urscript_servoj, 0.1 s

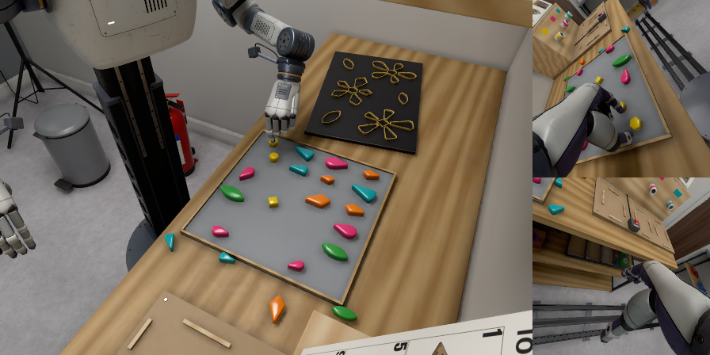R joints 81 125 -147 141 -15 -27 75, 190 -370 85, 0 0 -100, 100 0 0, 96, tips 15 -12 123, 21 106 124, 4 106 125, -13 107 122, -28 104 102. L joints -40 23 14 135 56 -72 -52, 249 239 56, 0 0 -100, -57 82 0, 20, tips 15 -23 124, 15 -72 126, 6 -43 74, -10 -40 66, -22 -39 60. Torso joints 783. Base. Camera 876 -247 724, -56 40 -73, 60 80 -2
servoj([1.4112, 2.1761, -2.5610, 2.4591, -0.2566, -0.4758, 1.3005]) # right
rq_move(0) # right
set_thumb([0.015, -0.012, 0.123]) # right
set_index([0.021, 0.106, 0.124]) # right
set_middle([0.004, 0.106, 0.125]) # right
set_ring([-0.013, 0.107, 0.122]) # right
set_little([-0.028, 0.104, 0.102]) # right
servoj([-0.7041, 0.4072, 0.2494, 2.3587, 0.9688, -1.2560, -0.8989]) # left
rq_move(201) # left
set_thumb([0.015, -0.023, 0.124]) # left
set_index([0.015, -0.072, 0.126]) # left
set_middle([0.006, -0.043, 0.074]) # left
set_ring([-0.010, -0.040, 0.066]) # left
set_little([-0.022, -0.039, 0.060]) # left
set_torso([0.783])
set_base([0.000, 0.000, 0.0000])

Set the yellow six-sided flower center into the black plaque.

servoj([1.4103, 2.1749, -2.5602, 2.4607, -0.2555, -0.4781, 1.3002]) # right
servoj([-0.7379, 0.3792, 0.2426, 2.3598, 0.9410, -1.2225, -0.9058]) # left
set_thumb([0.015, -0.022, 0.124]) # left
set_little([-0.021, -0.039, 0.060]) # left
set_base([0.000, 0.000, 0.0001])
